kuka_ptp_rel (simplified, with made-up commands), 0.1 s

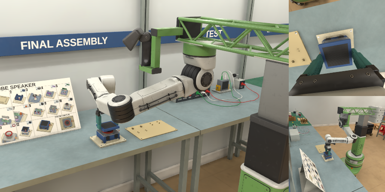R joints -88 75 89 103 -75 -94 -13, 691 252 89, 0 0 -100, 1 100 0, 89. Torso joints 376. Base. Camera -605 937 732, 78 -55 -31, -57 -82 3

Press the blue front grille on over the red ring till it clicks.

PTP_REL {A1 -0.06, A2 -0.16, A3 0.17, A4 -0.07, A5 0.20, A6 0.15, A7 0.09}
GRIP(78.0)
